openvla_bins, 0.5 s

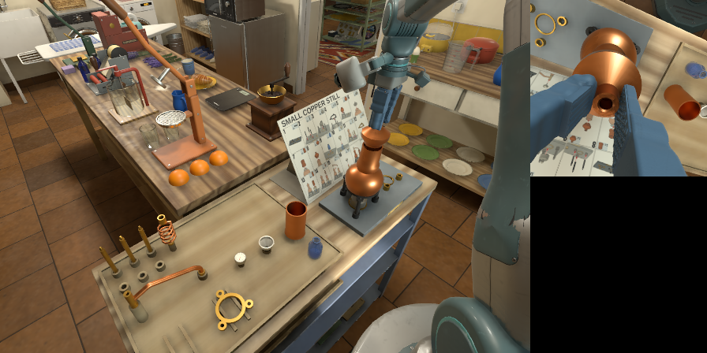R 290 -138 770, 0 78 63, -71 45 -55, 22. Base. Camera 738, -3 -75 -66

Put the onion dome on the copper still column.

128 136 135 128 128 128 0 128 128 128
